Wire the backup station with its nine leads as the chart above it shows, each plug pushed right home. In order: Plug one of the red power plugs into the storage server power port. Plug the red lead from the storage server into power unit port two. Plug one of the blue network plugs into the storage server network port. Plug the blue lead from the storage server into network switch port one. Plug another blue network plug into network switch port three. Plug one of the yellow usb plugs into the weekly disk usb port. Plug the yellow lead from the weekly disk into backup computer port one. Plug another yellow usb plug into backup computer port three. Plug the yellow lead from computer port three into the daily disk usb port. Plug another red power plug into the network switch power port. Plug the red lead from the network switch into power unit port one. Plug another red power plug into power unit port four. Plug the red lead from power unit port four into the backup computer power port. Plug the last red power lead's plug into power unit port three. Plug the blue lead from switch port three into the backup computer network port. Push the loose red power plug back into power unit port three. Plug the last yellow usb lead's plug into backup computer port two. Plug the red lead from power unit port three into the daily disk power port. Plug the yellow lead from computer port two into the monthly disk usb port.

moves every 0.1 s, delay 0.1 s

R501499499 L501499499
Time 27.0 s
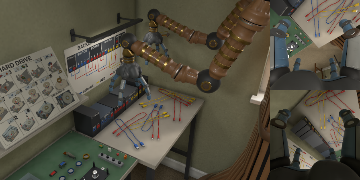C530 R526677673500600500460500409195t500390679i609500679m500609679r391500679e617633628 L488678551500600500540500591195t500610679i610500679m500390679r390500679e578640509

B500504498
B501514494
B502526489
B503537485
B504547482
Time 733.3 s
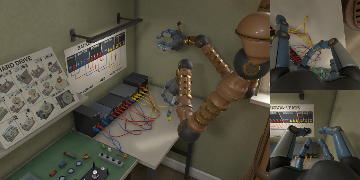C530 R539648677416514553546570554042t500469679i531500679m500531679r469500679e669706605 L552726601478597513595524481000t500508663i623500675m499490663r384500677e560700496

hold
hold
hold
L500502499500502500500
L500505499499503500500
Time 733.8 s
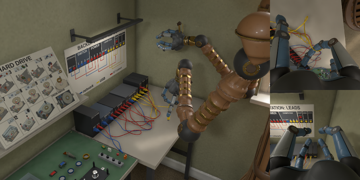C530 R539648677416514553546570554042t500469679i531500679m500531679r469500679e669706605 L552726601478597513595524480000t500508663i623500675m499490663r384500677e560700496

L501510500498504499500
L501514502497506497500
L501517503497507496500
L501519504497507496500
L503520506496506496500
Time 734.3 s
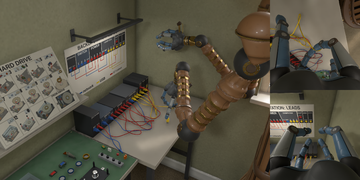C530 R539648677416514553546570554042t500469679i531500679m500531679r469500679e669706605 L552734602484598510593518469000t500508663i623500675m499490663r384500677e559699497

L505520508496505495500e491493510
L506520510497505495500
L505519510497504495500
L507518510498503495500t500484487
L506518509498503496500
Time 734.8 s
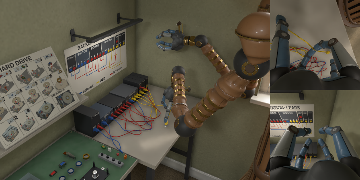C530 R539648677416514553546570554042t500469679i531500679m500531679r469500679e669706605 L555746608493600503591507460000t500508663i623500675m499490663r384500677e556695504

L505516507498503496500
L504513505499502497500
L503509504500501498500
L502506502t500485487i506500497r501500500
L502505501t500491491i509500494m501517486r496500498
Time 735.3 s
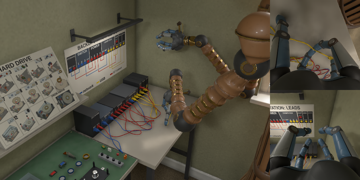C530 R539648677416514553546570554042t500469679i531500679m500531679r469500679e669706605 L557753612498600499590501456000t500508663i623500675m499490663r381500676e555693509

Lt500503497i515500489m501502495r488500493
Lt500512500i518500486m501491500r478500486
Lt500513501i515500488m501488501r484500490
Lt500511502m500487503r485500488
L500499498501500499500t500504501m500494502r492500493
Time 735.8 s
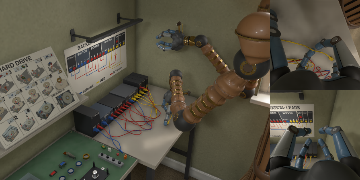C530 R539648677416514553546570554042t500469679i531500679m500531679r469500679e669706605 L558754612499600500590501456017t500520663i643500660m500482662r360500663e556694508

hold
L500499499t500499500i501500499
Lm500501500
hold
hold
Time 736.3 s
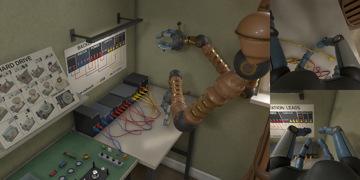C530 R539648677416514553546570554042t500469679i531500679m500531679r469500679e669706605 L558754612500600500590500456022t500521663i646500658m500479663r354500657e556694508

L500498498t500502500m500498500
L499494494501500500500
L497488488502500500500
L493480479504500500500
L489475471505499500500e504512470
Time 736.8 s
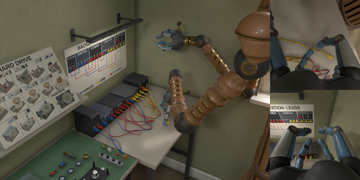C530 R539648677416514553546570554042t500469679i531500679m500531679r469500679e669706605 L556751609500600503590502456026t500523663i646500657m500477663r354500657e557697501

L487476463506498500500e510515463
L485480458506497499500
L485488457506497499500
L486495460506497500500
L490501469504497500500
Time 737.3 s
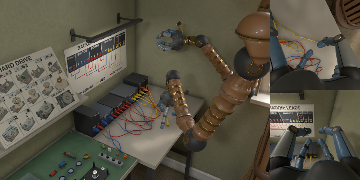C530 R539648677416514553546570554042t500469679i531500679m500531679r469500679e669706605 L548740588501599517592506460026t500523663i646500657m500477663r354500657e574707480

L493504479502498500500
L496504489501499500500
hold
hold
hold
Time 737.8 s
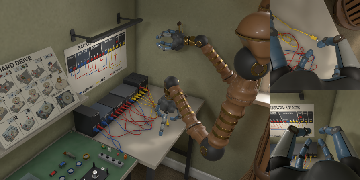C530 R539648677416514553546570554042t500469679i531500679m500531679r469500679e669706606 L545741581501598521593507463026t500523663i646500657m500477663r354500657e583710477

hold
hold
L501503500499497500500
L501507502497492499500
L501513505495487498500
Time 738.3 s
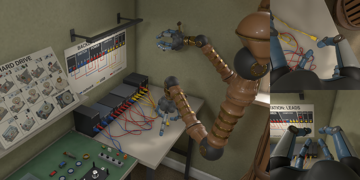C530 R539648677416514553546570554042t500469679i531500679m500531679r469500679e669706605 L546743582500598518595506469026t500523663i646500657m500477663r354500657e581709477

L502519507494483498500
L503523507494483498500
L502523506494484498500
L502520504496489499500
L502516501499495499500
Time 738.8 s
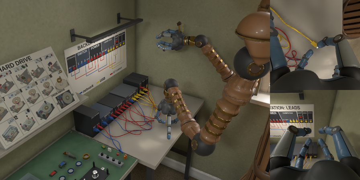C530 R539648677416514553546570554042t500469679i531500679m500531679r469500679e669706605 L547755585500600506600500497026t500523663i646500657m500477663r354500657e574707482

L501511499500498500500
L500506499t500497500m500503500
L501505499t500495500m500505500
hold
Lt500497501m500504501
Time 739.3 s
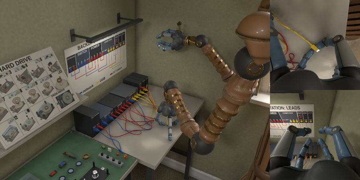C530 R539648677416514553546570554042t500469679i531500679m500531679r469500679e669706605 L547758586499600505600501499016t500518661i646500657m500482662r352500656e573707483

Lt500497501m500503501
Lt500502501m500499501
Lt500497498i497500503m500506496r505500504
Lt500492493i493500506m500514489r507500506
Lt500489492i492500506m500518486
Lt500489492i492500506m500518486
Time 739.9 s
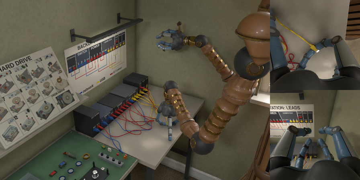C530 R539648677416514553546570554042t500469679i531500679m500531679r469500679e669706605 L547758586499600504600501499010t500516660i641500662m500485660r353499656e573707483

Li492500506r507501506
Li492500506
hold
Li492500506
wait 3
L500500499e500501496
L500496499t500489493i492500506m500517487
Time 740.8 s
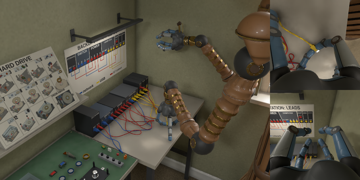C530 R539648677416514553546570554042t500469679i531500679m500531679r469500679e669706605 L547758586499600505600501499010t500515660i638500664m500485660r353500656e572707483

L501489500
L501482501i492500505r508500506
L500476502501501500500i493500504m500517487r508500506
R501500498 L499473502501504499500t500489492m500519486r508500506
R500504494497499501500 L496473502501511499500t500488491i494500503m500520485r508500505
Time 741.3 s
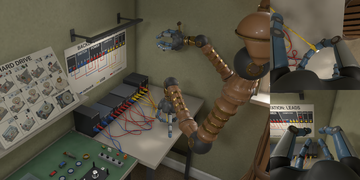C530 R539648677416514553546570554042t500469679i531500679m500531679r469500679e669706605 L547749587500600506600500497010t500515661i626500672m500485661r363500664e569706484

R499510488493498502500 L491475502500518500500i494500503r508500505
R497519480489496503500 L487480502500526501500i494500503m500520484r508500505e470488504
R496526475485495504500 L485485501502532502500i495500502r508500505e471488499
R497524476485496503500 L488491500503528504500i496500502r507500504e481493495
R497520479488496503500 L492496499504520505500i496500502r508500504
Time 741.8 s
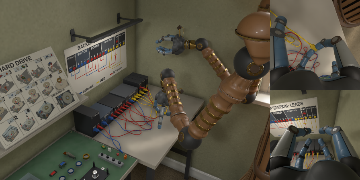C530 R537658668412518545539582542042t500469679i531500679m500531679r469500679e663711586 L540738589500600508589504454010t500515661i618500676m500485661r375500672e556701485

R498518481489496503500 L493499499504517505500r507500504
R498518482489496502500e476500460 L493499500504516505500
R497521479487496503500e484498465 L492499500507517506500r504500502e511506487
R497526475484495504500 L491500500511520509500e535516484
R497529473483495503500 L491499499514521511500e551520483
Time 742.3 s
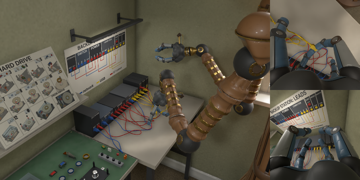C530 R535669657408522533530592524042t500469679i531500679m500531679r469500679e649710560 L535738589494598520566519427010t500515661i616500677m500485661r383500676e563704478

R498527475484495503500 L491499498515520510500e554517484
R497524477486495503500 L491499499515518509500e557514490
R496524479486496503500 L492499500515516508500
R496525479485496503500 L491497501516516507500
R497527477484495504500 L489496501519517506500e550502511
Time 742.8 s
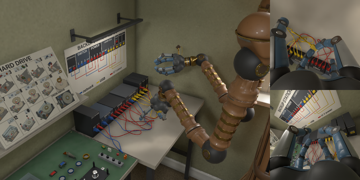C530 R533684643404522518522598498042t500469679i531500679m500531679r469500679e643706543 L530737590492586550531550419010t500515661i615500677m500485661r384500677e594711475

R497528475484494504500 L488496500521517506500e531500505
R496530473483494504500 L487495500522516505500e514500500
R495532472481494504500 L484491501525514504500e505500500
R495533470481494505500 L481488501528512503500
R495532471481494505500 L480487503529508501500
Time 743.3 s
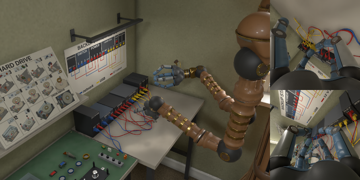C530 R530701628401516501515593467042t500469679i531500679m500531679r469500679e640702531 L523732593506557582502582443010t500515661i615500677m500485661r384500677e602711476

R496531472481494504500 L478487504529504500500
R496532472482494504500 L476489505528502500500
R496531472483494505500e495497496 L474491506526500499500
R496529474484494504500e494498498 L473493506521499499500
R497522482487496502500 L478497505513499499500
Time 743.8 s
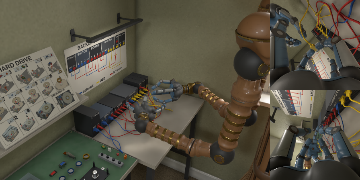C530 R527719612401504486512577438042t500469679i531500679m500531679r469500679e637700527 L509725596511510599499600490010t500515661i615500677m500485661r384500677e587711471

R499513489492497502500 L485499504507500499500
R501505494497498501500 L495499503503500500500
L500499501
hold
hold
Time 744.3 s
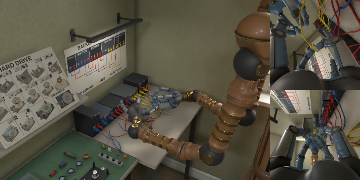C530 R526724607402500483512571430042t500469679i531500679m500531679r469500679e637700527 L503724598511500599500600500010t500515661i615500677m500485661r384500677e581710469

hold
hold
R501500501 L502500501
R501499502 L503499501
R501499501 L503499501
hold
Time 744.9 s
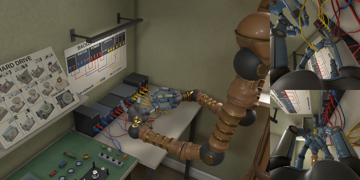C530 R526724608402500482513571431042t500469679i531500679m500531679r469500679e637700528 L503724598510500599500600500010t500515661i615500677m500485661r384500677e581710470

hold
Rt500501500i499500500m500499500
R499499497t500506500i495500500m500494500r505500500
R496499493
R490500488499501500500t500506500i494500500m500494500r505500500
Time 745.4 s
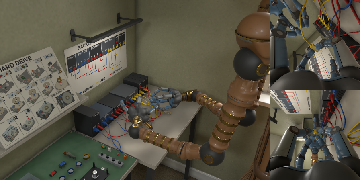C530 R525724606402500482513571431034t500473679i528500679m500527679r472500679e637700527 L504724598510500599500600500010t500515661i615500677m500485661r384500677e581710470

R485500484t500504500i495500500m500496500r505500500
R482499483t500504498i494500497m500494497r505500498
R480499485t500501500i498500500m500499500r502500500
R482500488i499500500r501500500
R485499492e492496498
